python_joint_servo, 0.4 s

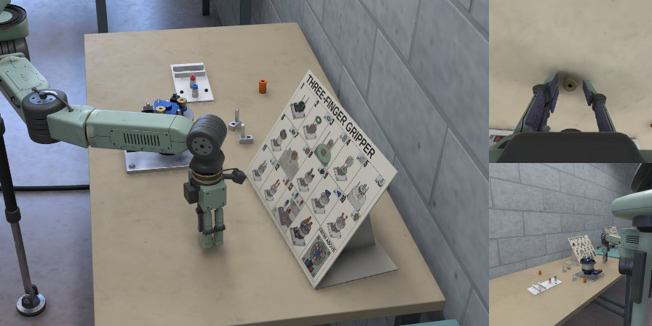R joints 63 94 -86 53 -89 95 -39, 772 -392 32, 0 0 -100, -50 86 0, 44. Torso joints 618. Base. Camera 923 -1683 1139, -5 81 -58, 100 8 3
arm.servo_j([1.091, 1.638, -1.503, 0.931, -1.553, 1.664, -0.685])
arm.gripper.move(0.044)
torso.move(0.618)
base.move(0.000, 0.000, 0.000)

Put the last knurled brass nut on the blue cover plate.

arm.servo_j([1.093, 1.637, -1.508, 0.939, -1.559, 1.660, -0.679])
arm.gripper.move(0.015)
